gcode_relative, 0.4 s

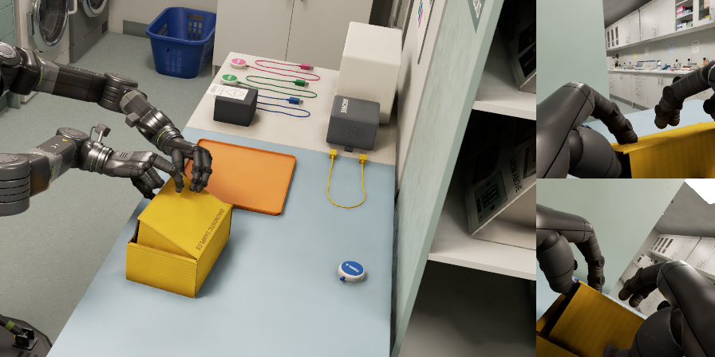R 553 -9 997, 68 5 -73, 73 -5 68, 53, tips 15 15 124, 24 82 125, 6 83 125, -10 40 66, -22 39 60. L 599 32 994, 34 -75 -57, -80 9 -59, 2, tips 8 -38 123, 20 -52 122, 8 -59 124, -11 -43 56, -22 -42 51. Base. Camera 926 -1276 1853, -11 85 -52, 97 19 12

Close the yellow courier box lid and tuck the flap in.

T1 G91 G1 X-6.0 Y-0.4 Z6.4 A1.3 B16.1 C-0.2 S55.5
T1 M100 (thumb) 0.0 -6.9 -0.4
T2 G91 G1 X0.1 Y9.1 Z2.3 A0.0 B0.0 C0.0 S7.8
T2 M100 (thumb) -2.3 8.4 1.4
T2 M100 (index) -0.7 -7.2 1.5
T2 M100 (middle) 0.4 -6.7 1.3
